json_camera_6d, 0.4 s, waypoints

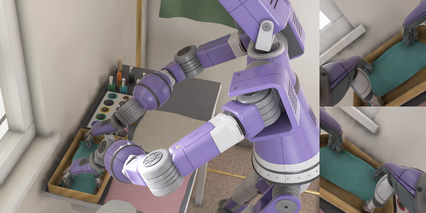R -211 153 1797, -6 77 63, -97 -20 16, 76, tips 15 1 124, 21 92 126, 4 92 125, -13 92 122. L -255 256 1668, -6 77 63, 97 20 -16, 82, tips 15 4 124, 21 -92 125, 4 -93 125, -13 -92 122. Base. Camera 1281, 4 -78 -63
{"right": {"position": [-0.211, 0.153, 1.797], "rotation": [-0.250, 0.601, -0.759, -0.967, -0.200, 0.159], "gripper": 0.076, "thumb": [0.015, 0.001, 0.124], "index": [0.021, 0.092, 0.126], "middle": [0.004, 0.092, 0.125], "ring": [-0.013, 0.092, 0.122]}, "left": {"position": [-0.255, 0.256, 1.668], "rotation": [0.256, -0.602, 0.757, 0.965, 0.205, -0.164], "gripper": 0.082, "thumb": [0.015, 0.004, 0.124], "index": [0.021, -0.092, 0.125], "middle": [0.004, -0.093, 0.125], "ring": [-0.013, -0.092, 0.122]}, "base": [0.000, 0.000, 0.000]}

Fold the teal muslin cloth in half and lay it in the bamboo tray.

{"right": {"position": [-0.212, 0.152, 1.799], "rotation": [-0.251, 0.601, -0.759, -0.967, -0.195, 0.166], "gripper": 0.068, "thumb": [0.015, 0.008, 0.124], "index": [0.021, 0.086, 0.125], "middle": [0.004, 0.087, 0.125], "ring": [-0.013, 0.087, 0.121]}, "left": {"position": [-0.255, 0.256, 1.668], "rotation": [0.256, -0.602, 0.756, 0.966, 0.198, -0.169], "gripper": 0.066, "thumb": [0.015, -0.008, 0.124], "index": [0.021, -0.085, 0.125], "middle": [0.004, -0.085, 0.125], "ring": [-0.013, -0.086, 0.122]}, "base": [0.000, 0.000, 0.000]}
